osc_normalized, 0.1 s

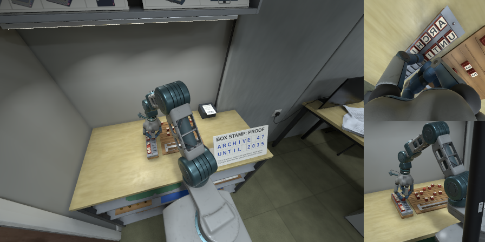R 591 199 63, 0 11 -99, 1 -99 -11, 13, tips 0 -16 157, -23 0 97, 0 17 159, 15 0 128. Base. Camera 19 143 752, 68 -17 -71, -24 -97 0

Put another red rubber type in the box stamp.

[0.000, 0.000, -0.009, 0.000, 0.000, 0.000, 1.00, 0.000, 0.000, 0.000, 0.000, 0.000, 0.000, 0.000, 0.000, 0.000, 0.000, 0.000, 0.000, 0.000, 0.000, 0.000]
